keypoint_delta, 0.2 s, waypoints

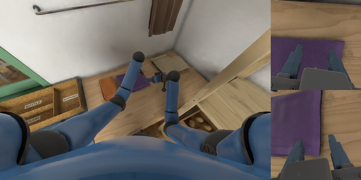R 129 597 480, -47 73 50, 83 16 54, 51. L -11 582 588, -15 87 46, 96 1 29, 52. Base. Head 0 58. Camera 1464, 0 85 53, 100 0 0

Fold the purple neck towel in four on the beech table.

R495511502500500499500501499 L537516518499500501499500501 B500500500 E499500
